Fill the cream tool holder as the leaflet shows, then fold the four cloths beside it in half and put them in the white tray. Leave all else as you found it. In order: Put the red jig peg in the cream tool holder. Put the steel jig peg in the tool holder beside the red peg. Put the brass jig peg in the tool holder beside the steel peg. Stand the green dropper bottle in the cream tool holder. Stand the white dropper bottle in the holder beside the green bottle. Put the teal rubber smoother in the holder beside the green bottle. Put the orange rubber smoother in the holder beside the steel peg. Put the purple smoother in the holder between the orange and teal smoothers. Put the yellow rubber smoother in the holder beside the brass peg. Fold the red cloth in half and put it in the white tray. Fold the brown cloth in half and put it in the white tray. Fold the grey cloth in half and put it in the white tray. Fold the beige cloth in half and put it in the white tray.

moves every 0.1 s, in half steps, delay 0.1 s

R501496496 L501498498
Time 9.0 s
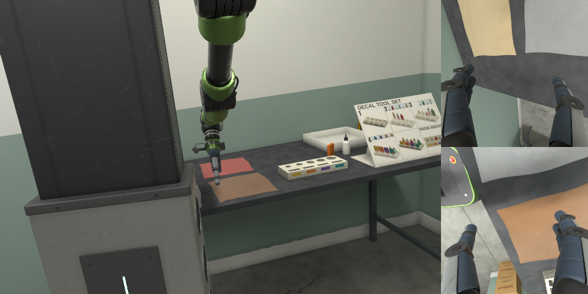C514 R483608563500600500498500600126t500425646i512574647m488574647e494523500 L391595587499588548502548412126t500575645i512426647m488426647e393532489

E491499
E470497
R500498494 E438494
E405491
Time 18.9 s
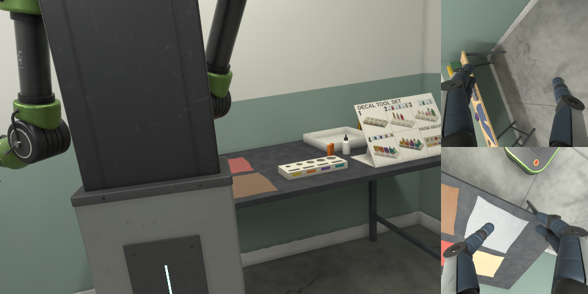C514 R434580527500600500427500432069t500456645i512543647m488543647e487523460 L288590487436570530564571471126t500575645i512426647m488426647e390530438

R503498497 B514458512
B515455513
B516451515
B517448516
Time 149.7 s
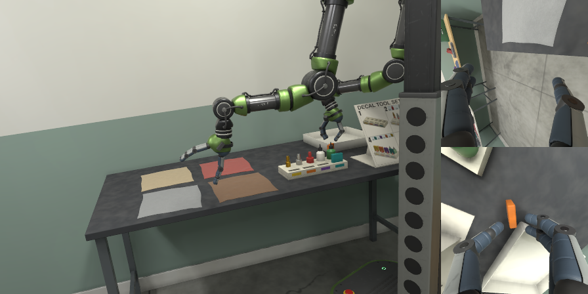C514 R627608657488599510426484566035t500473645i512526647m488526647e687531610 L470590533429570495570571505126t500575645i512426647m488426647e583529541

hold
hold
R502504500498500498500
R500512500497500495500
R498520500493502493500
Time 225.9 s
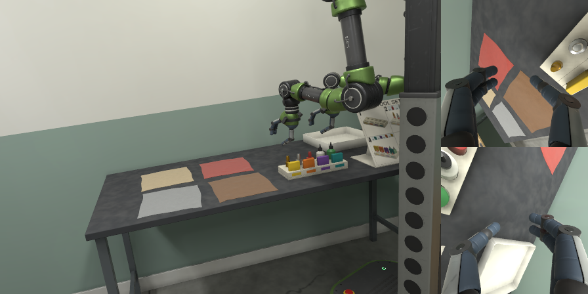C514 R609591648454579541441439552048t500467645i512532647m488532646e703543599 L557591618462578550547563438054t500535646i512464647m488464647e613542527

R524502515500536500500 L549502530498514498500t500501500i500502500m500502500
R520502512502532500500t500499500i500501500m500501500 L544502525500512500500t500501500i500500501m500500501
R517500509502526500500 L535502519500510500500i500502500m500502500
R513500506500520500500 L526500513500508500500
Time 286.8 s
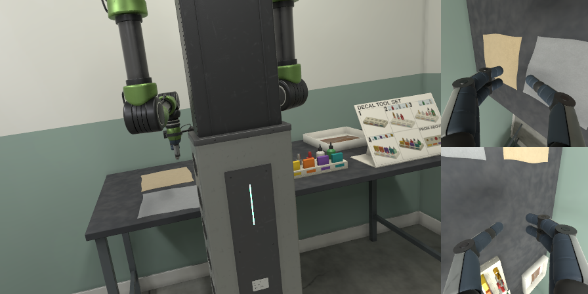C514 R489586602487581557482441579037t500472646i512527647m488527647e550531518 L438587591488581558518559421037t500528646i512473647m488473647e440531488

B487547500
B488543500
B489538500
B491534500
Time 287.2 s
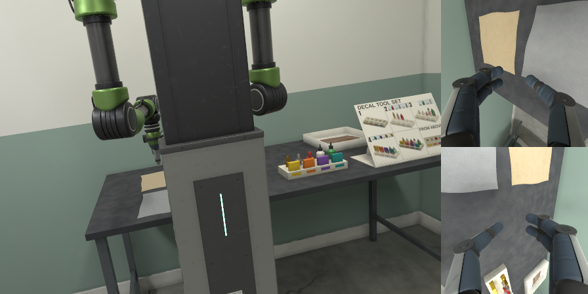C514 R471586592487581557482441579037t500472646i512527647m488527647e532531509 L420586581488581558518559421037t500528646i512473647m488473647e422531478

B492530500
B493525500
B494520500
B496515500
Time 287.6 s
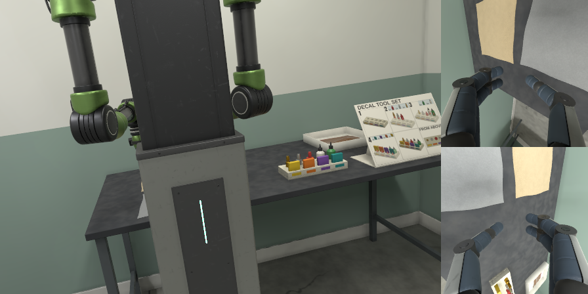C514 R460586587487581557482441579037t500472646i512527647m488527647e520531502 L409586575488581558518559421037t500528646i512473647m488473647e410531472

B497511500
hold
hold
hold
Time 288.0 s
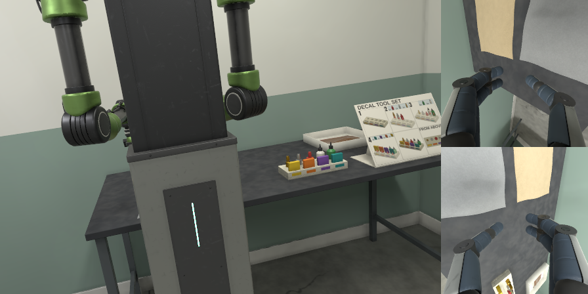C514 R456586585487581558482441579037t500472646i512527647m488527647e515531500 L406586574488581558518559421037t500528646i512473647m488473647e405531469

hold
hold
hold
hold
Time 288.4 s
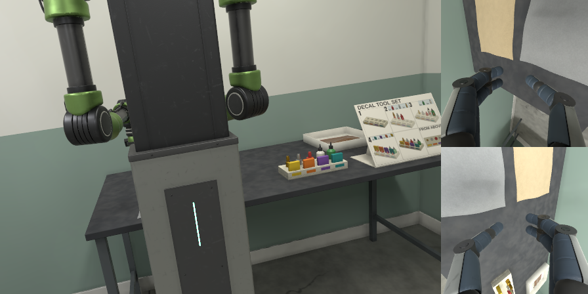C514 R457586585487581557482441579037t500472646i512527647m488527647e515531500 L407586574488581557517559421037t500528646i512473647m488473647e405531469

R499512494494500499500 L499512496494500499500
R501528492487502498500 L501528494487502498500
R502548487477504496500 L501548492477504496500
R501560484471504495500 L500560490471504495500
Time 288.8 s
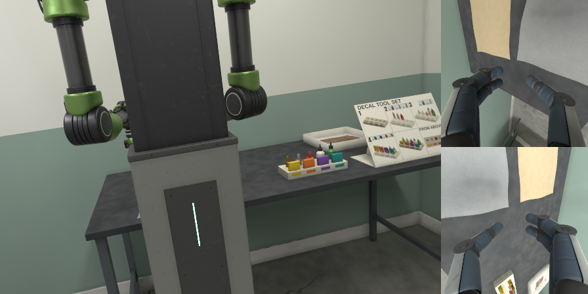C514 R457589584488583554482445582037t500472646i512527647m488527647e515531501 L406589573489583554517555418038t500528646i512473647m488473647e406531471

R501570480466504494500 L500570490466504494500
R500578478464506492500 L500578488464504494500
R500580478462506492500 L500580486462506492500
R500582478460506493500 L497582484460504493500
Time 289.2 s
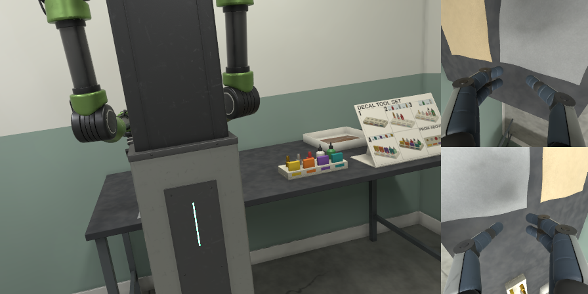C514 R457602580493593536483463591037t500472646i512527647m488527647e510531507 L406602571493593536517537409038t500528646i512473647m488473647e406531480

R500582478461504495500 L498582486460504493500
R501582480462504494500 L500582488461504495500
R500578486466504494500 L501578492466504494500
R501572494471504495500 L499572496471502495500
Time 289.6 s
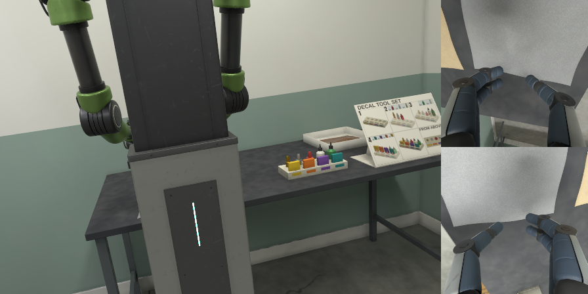C514 R457617576498599514485486598037t500472646i512527647m488527647e503529518 L406617569498599514515514402038t500528646i512473647m488473647e406530495

R500558498479502497500 L500558498481502497500
R502544498 L500544500
R501526496 L499526496496500501500
R503514495 L501514496
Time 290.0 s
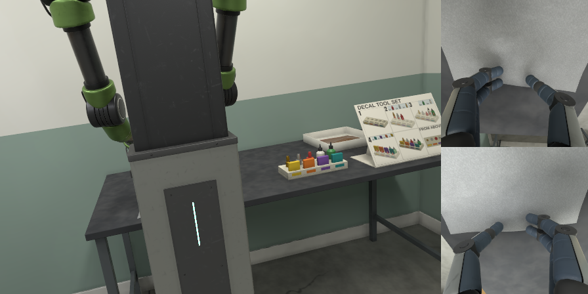C514 R457627576500600502486498599037t500472646i512527647m488527647e495525531 L406628569500600503514503401038t500528646i512473647m488473647e405526510

R501508496 L501508496
R502506498 L502506498
Rt500499500 Lt500501500
R500504500
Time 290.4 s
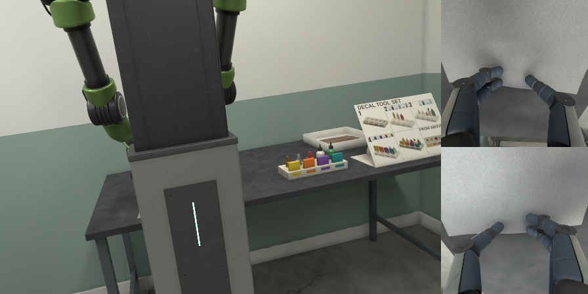C514 R457629576500600502486498599036t500473645i512527647m488527647e494524532 L406629568499600502515502401037t500527645i512473647m488473647e405525513

Lt500502500
hold
Rt500498500m500501500
Rt500499500m500500499 Li500501500m500501500
Rt500505499i500496499m500496499 Lt500496499i500505499m500504499
Rt500510498i500492498m500492498 L502504498t500490498i500509498m500508498
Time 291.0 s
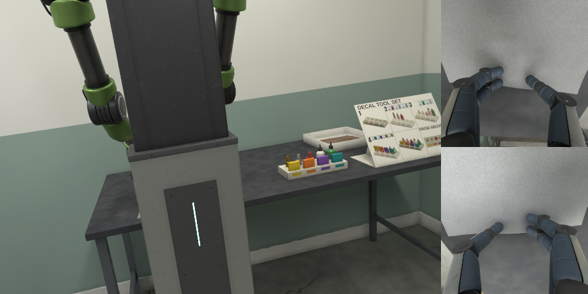C514 R457629576500600502486498599037t500472645i512527647m488526646e493523533 L406629568499600502515502401037t500528645i512474647m488473647e405524513

Rt500516496i500488497m500488498 Lt500486496i500511497m500511497
Rt500514496i500489498m500490498
Rt500507498i500494499 Lt500496499i500505499m500507499
Rt500501501i500498500m500497500 Lt500501502i500501501m500503501
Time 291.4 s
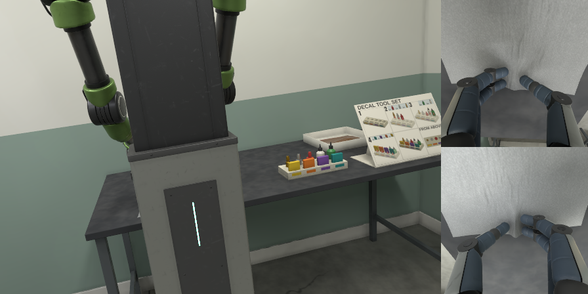C514 R457629576500600502486498599014t500486642i512517644m488518645e493524533 L406629569499600502515502401017t500516642i512483644m488481644e405525513

Rt500497502i500501501m500499501 Lt500504502i500499501m500501501
Rt500497502m500500501 Lt500503502i500498501m500500501
Rt500496502i500503501m500502501 Lt500503501i500498501m500499501
Rt500493502i500505501m500504501 Lt500504501i500496501m500498501
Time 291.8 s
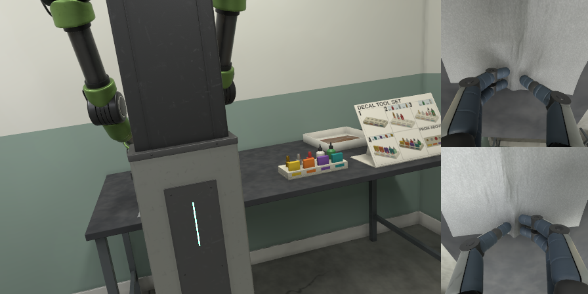C514 R457629576500600503486497599012t500486643i512516645m488516645e494524533 L406629569499600502515503401018t500518644i512483645m488482645e405525513

Rt500491503i500506502m500506502 Lt500505502i500495501m500496501
Rt500491503m500507502 Lt500505502i500495501
Rt500491503i500503501m500507502 Lt500505502i500495501m500495501
Rt500490502i500503500m500506501 L500502498t500506502i500495502
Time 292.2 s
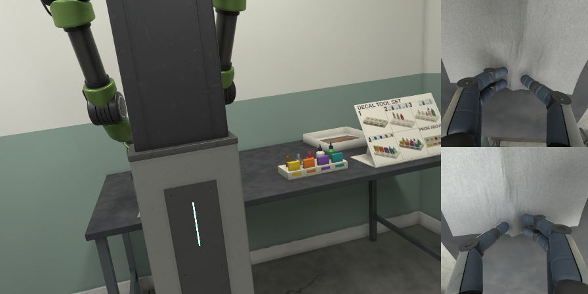C514 R457629576500600503486497599020t500482644i512520646m488520646e494524533 L406629569499600502515502401022t500519644i512480646m488480646e405525513

Rt500493502i500500501m500502501 Lt500501501i500500501m500500501
Rt500493502i500499500 Lt500497499i500504499m500504499
Rt500499501m500499500 Lt500493498i500506499m500507499
Rt500504499i500495498m500495498 Li500506498
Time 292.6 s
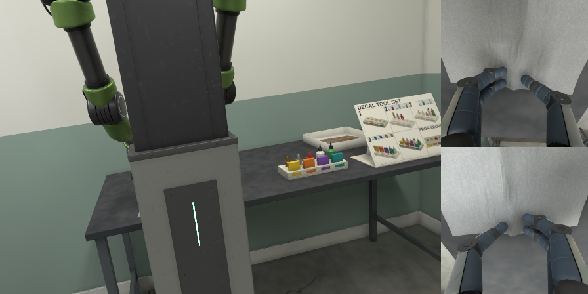C514 R457629576499600503486497599024t500480645i512521647m488521647e494524533 L406629569499600502515502401022t500519644i512480646m488480646e405525513

Rt500510497i500491497m500491497 Lt500490496i500510497m500509497
Rt500516493i500487495m500486495 Lt500489496i500512497m500510497
Rt500515494i500489496m500488496 Lt500493498i500507498m500508498
Rt500509497i500493498m500492498 Lt500498500i500502500m500504500
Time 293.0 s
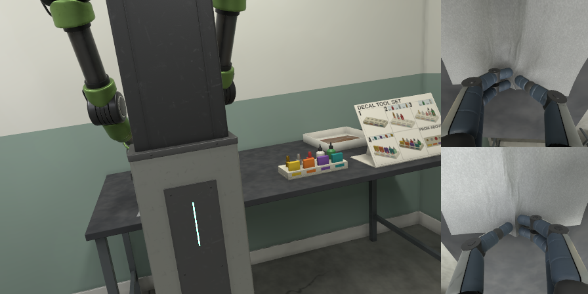C514 R457629576500600502486498599002t500492640i512511643m488511643e494524533 L406629568499600502515502401001t500508641i512490643m488489644e405525513

Rt500501502i500499501m500498501 Lt500502502i500499501m500500501
Ri500499501
Lt500502502i500499501m500499501
Rt500503499i500496499m500496499 Lt500497499i500502500m500502500
R502500498t500503499i500496499 Lt500493498i500505499m500505499
Rt500508496i500492497m500491497 Lt500487494i500510497m500510497
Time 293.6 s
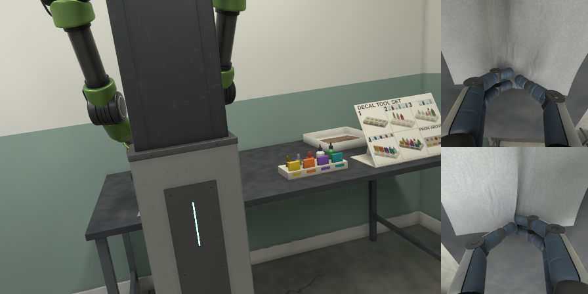C514 R457629576500600503486497599000t500495641i512509644m488509644e494524533 L406629568499600502515502401001t500509643i512490644m488490644e405525513

Rt500510495i500490496m500490496 L500502498t500487493i500511495m500512495
R502502498t500514493i500487495m500487495 Lt500485492i500512495m500515494
Rt500515492i500487494m500486494 Lt500485492
Rt500515492i500487494 Lm500515494
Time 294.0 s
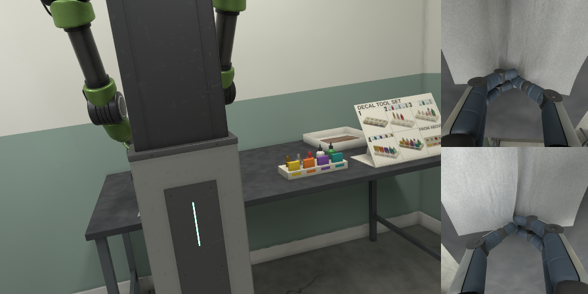C514 R457629576500600503486497599000t500495641i512507644m488508644e494524533 L406630569499600502515502401000t500504641i512497642m488492644e405524513

Rt500515492i500487494 L501502496i500509495
Rm500486494 Lt500485491i500510495m500516493
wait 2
Ri500486494
R502498498 L501498496
R502492498t500516491 L501492496
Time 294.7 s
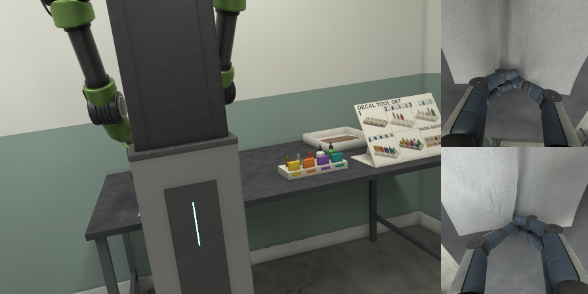C514 R457629576500600503486497599000t500496641i512507644m488507644e493524533 L406630569499600503515503401000t500503641i512498642m488492644e405524513

R502486498 L501486496
R500480498m500486493 L500480498
R500476498 L500476498
R501474496 L500474498
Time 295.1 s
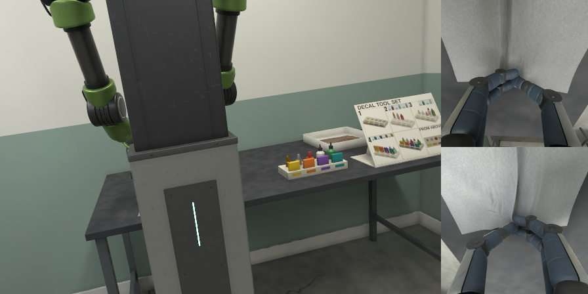C514 R457628576500600503486497599000t500496641i512507644m488507644e495524531 L406628568499600502515502401000t500503641i512498642m488493644e405525511

R502474498 L502474498
R502476498 L502476500
R500482498 L502482498
hold
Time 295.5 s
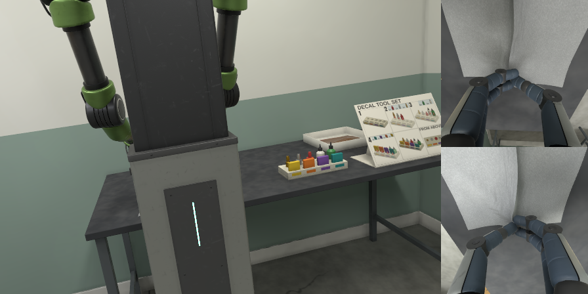C514 R457623576500600503486497599000t500496641i512507644m488507644e496526528 L406623568499600502515502401000t500503641i512498642m488493644e405526508

hold
L500498498
hold
hold
hold
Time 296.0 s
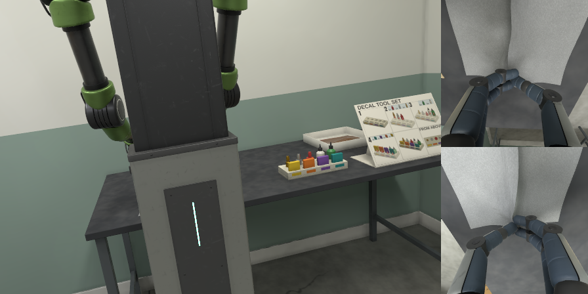C514 R457622576500600503486497599000t500496641i512507644m488507644e497526528 L406622568499600502515502401000t500503641i512498642m488493644e405526508

hold
L502500500
hold
hold
R502498500
hold
L502498498
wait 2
R500492498504500499500 L502492498504500499500
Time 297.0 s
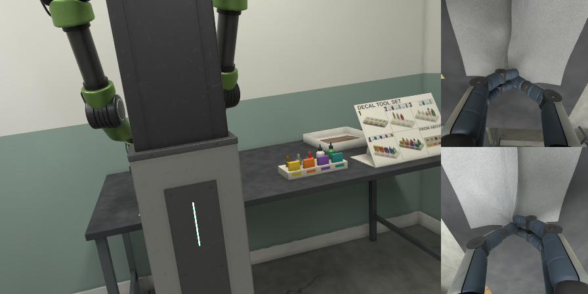C514 R457622576500600503486497599000t500496641i512507644m488507644e497526528 L406622569499600502515502401000t500503641i512498642m488493644e405526508

R500484498508500501500 L500484498508500501500
R501472496514500502500 L499472496514500502500
R503466493519500503500 L501464496519500503500
R501458494521500505500 L501460496521500503500
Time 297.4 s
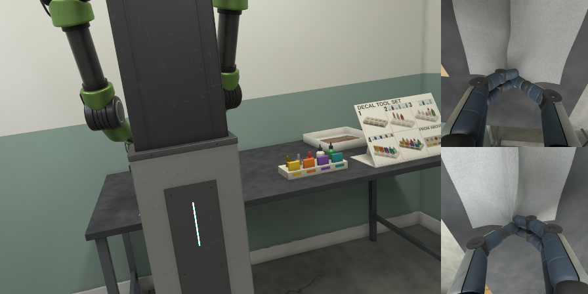C514 R457620576499600506486494599000t500496641i512507644m488507644e499527524 L406620569499600506515506401000t500503641i512498642m488493644e405528504

R501456496523500504500 L501458496523502502500
R501454496523500504500 L501456496523502504500
R502454498525500504500 L501454496523500504500
R502454498525500504500 L502454498523500504500
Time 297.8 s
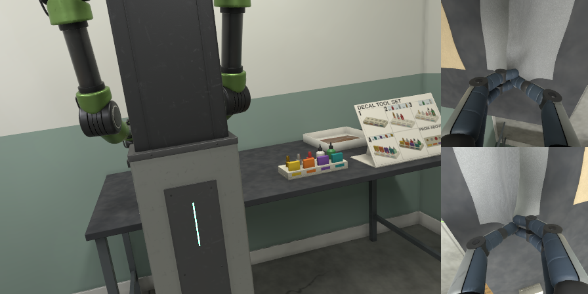C514 R457613576497598519486480597000t500496641i512507644m488507644e505530515 L406613568498598519514519403000t500503641i512498642m488493644e406530492

R500452500525500504500 L502454500525500502500
R502450500525500502500 L502452500525500502500
R502448502523500502500 L502450500523500504500
R503448504523500504500 L502450502523500504500
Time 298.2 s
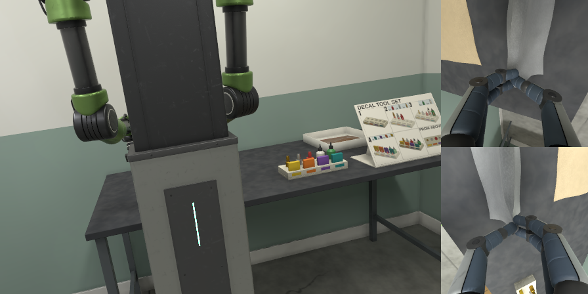C514 R457604576495594534486466593000t500496641i512506644m488507644e510531507 L406605569496594533513533407000t500503641i512498642m488493644e406531482

R501446508525500504500 L503448506523500504500
R504446513525500504500 L504448511525500504500
R508446523523500504500 L505446517523500504500
R512452536521500503500 L509450529521500503500
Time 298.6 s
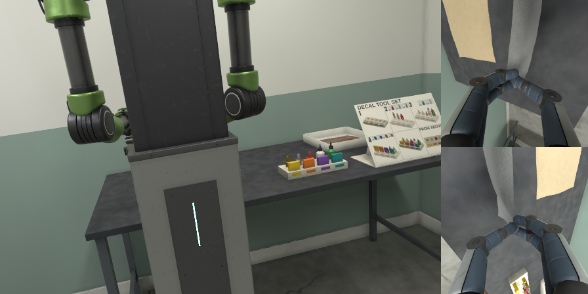C514 R457595578493588547487453587000t500496641i512506644m488507644e514531501 L407596570494589546513546412000t500503641i512498642m488493644e406531474

R515462550516498501500 L513456540519498503500
R518472560513498502500 L517466554514498502500
R517480566 L520476559510498500500
R520484568506498501500 L521482563506498501500
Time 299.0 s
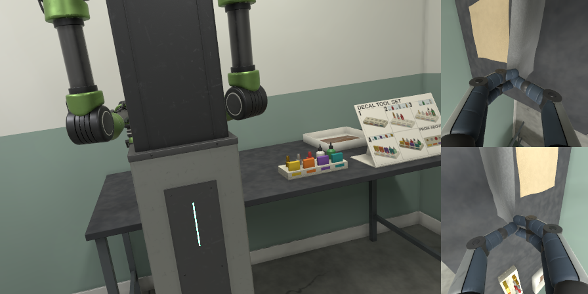C514 R459588586491583556487444582000t500496641i512506644m488507644e515531501 L408588577492583555512556418000t500503641i512498642m488493644e406531474

R520486568 L521484563504498501500
R521486565504498499500 L521484565504498501500
R519486566504498501500 L521486563504498501500
R519486566504498501500 L521486563504498499500
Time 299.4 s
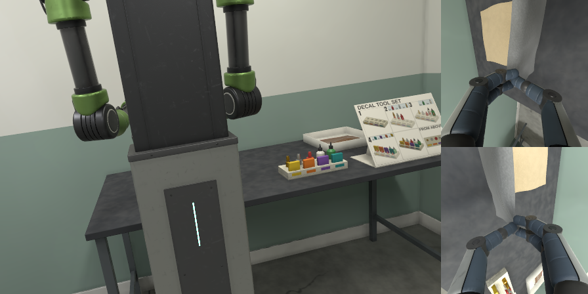C514 R463585598490581558487442580000t500496641i512506644m488507644e511531506 L412585588491581558513559420000t500503641i512498642m488493644e406531484

R519486566506498501500 L521486563504496499500
R519486566 L521486563504496499500
R519486566504498499500 L521486563504498501500
R519486566504498499500 L521486563504498501500
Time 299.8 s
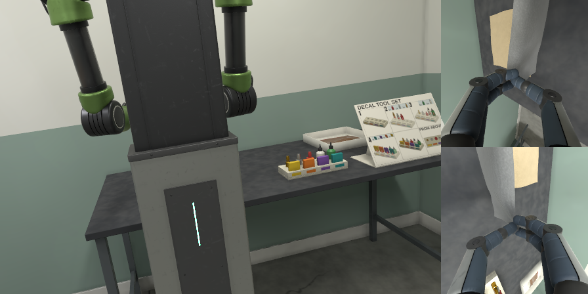C514 R466583610489580560486439578000t500496641i512506644m488507644e508530513 L416583600489580559515560422000t500503641i512498642m488493644e408530495

R520486568504498499500 L521486563504498501500
R519486566504498501500 L521484563504498501500
R521486565504496501500 L521484561504498501500
R518488560 L520486557504498499500
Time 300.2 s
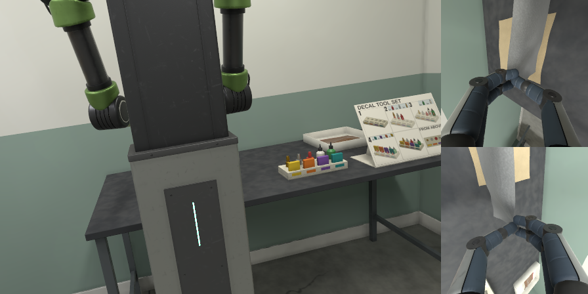C514 R469581622488578561485438577000t500496641i512506644m488507644e506529521 L419581612488578561515562423000t500503641i512498642m488493644e410527505

R515488554504498499500 L519488552504498499500
R513490540 L513490540504498499500
R509492529 L509492527
R505494515502500500500 L504494513
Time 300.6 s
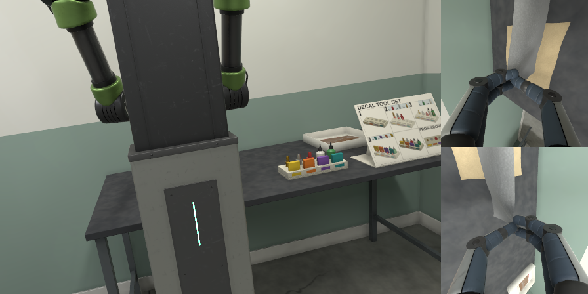C514 R472580632487577562484436576000t500496641i512506644m488507644e505527529 L422579621487577563516564425000t500503641i512498642m488493644e412524514

hold
hold
hold
hold
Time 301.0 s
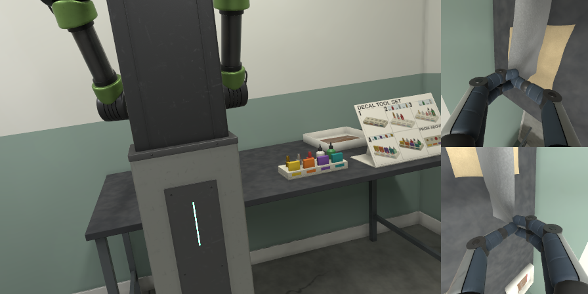C514 R473579635487577563484436575000t500496641i512506644m488507644e504526530 L423579623487577563516564425000t500503641i512498642m488493644e413523516

hold
hold
hold
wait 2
B500498500
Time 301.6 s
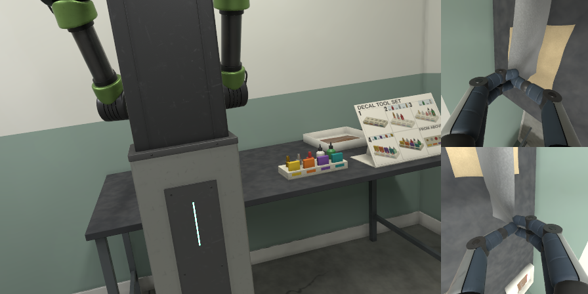C514 R473579635487577563484436575000t500496641i512506644m488507644e504526530 L423579623487577563516564425000t500503641i512498642m488493644e412523516

B501495500
B503490500
B505485500
B506481500
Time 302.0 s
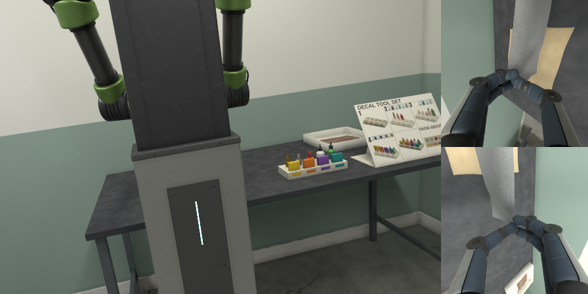C514 R475579635487577563483436575000t500496641i512506644m488507644e506526531 L425579624487577563516564425000t500503641i512498642m488493644e414523517

B506476500
B507472501
B509467501
B511463501
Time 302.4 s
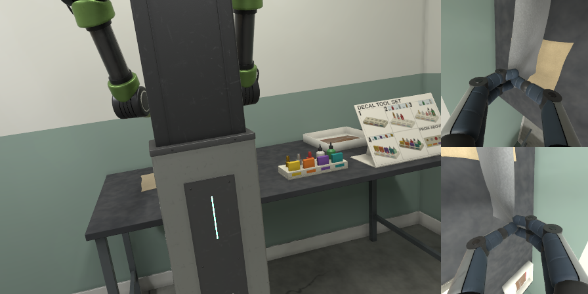C514 R485579641487577563483436575000t500496641i512506644m488507644e515526536 L435579630487577563516564425000t500503641i512498642m488493644e423523522

B511459500
B512456500
B513453500
B515449501
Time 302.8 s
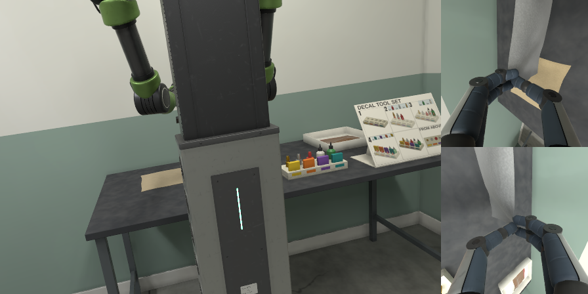C514 R501579650487577563483436575000t500496641i512506644m488507644e531526544 L451579638487577563516564425000t500503641i512498642m488493644e439523530

B515445501
B516442501
B516440501
B517438501
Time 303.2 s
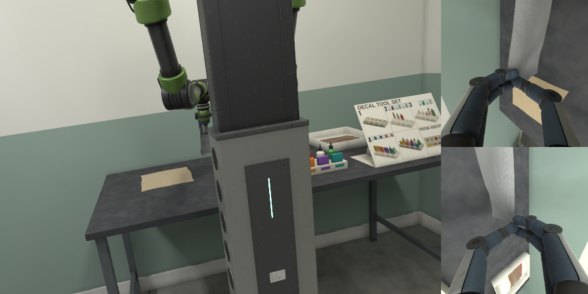C514 R522579661487577563483436575000t500496641i512506644m488507644e552526556 L472579650487577563517564425000t500503641i512498642m488493644e460523541

B518436501
B519434500
B519432500
B519431501
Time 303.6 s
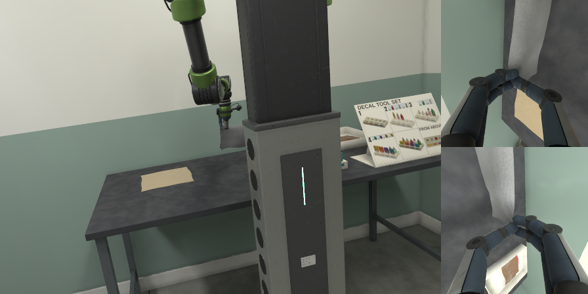C514 R548579675487577563483436575000t500496641i512506644m488507644e577526569 L498579663487577563517564425000t500503641i512498642m488493644e485523554

B519431501
B519430501
B519429501
B520429501
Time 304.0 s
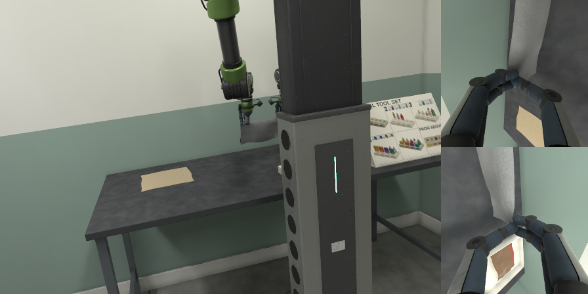C514 R575579690486577563483436575000t500496641i512506644m488507644e604526584 L525579678486577563517564425000t500503641i512498642m488493644e512523569

B520430501
B519431501
B519432501
B519434501
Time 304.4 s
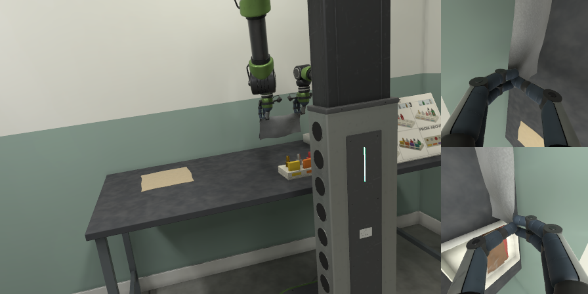C514 R602579704486577562483436575000t500496641i512506644m488507644e631526599 L552579693486577563517564425000t500503641i512498642m488493644e539523583

B518435501
B517437501
B517439501
R499498496 B516442500
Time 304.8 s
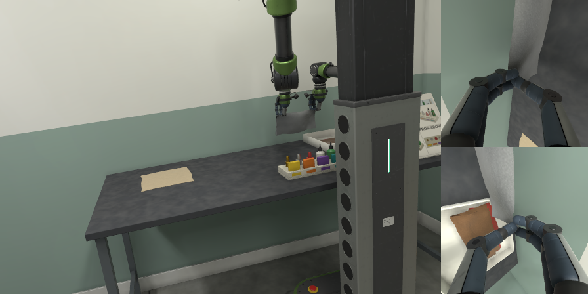C514 R626579718486577562482436575000t500496641i512506644m488507644e656526613 L577579706486577563517564425000t500503641i512498642m488493644e565523597

B515445500
B514448501
B514451501
B513454501
